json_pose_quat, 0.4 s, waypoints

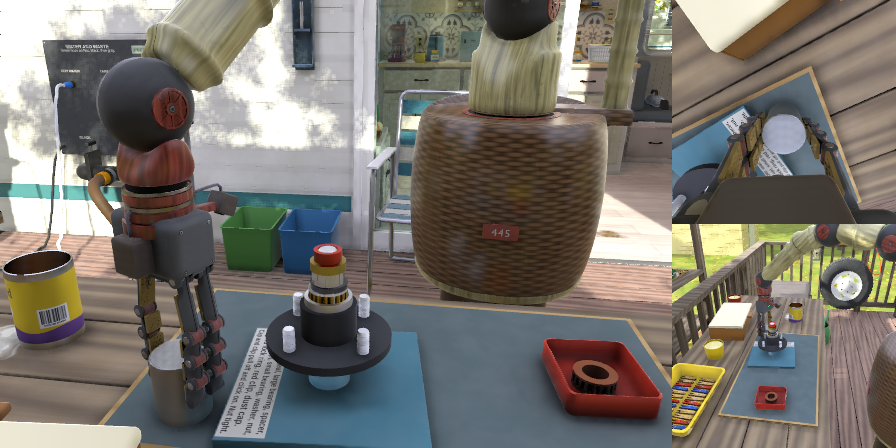R 715 -325 61, 0 0 -100, -28 -96 0, 58. Camera 1137 -26 400, -90 -27 -34, -28 96 -1
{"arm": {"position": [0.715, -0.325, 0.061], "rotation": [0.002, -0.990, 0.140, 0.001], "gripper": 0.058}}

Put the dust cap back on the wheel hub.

{"arm": {"position": [0.693, -0.286, 0.206], "rotation": [0.001, -0.990, 0.140, 0.000], "gripper": 0.048}}
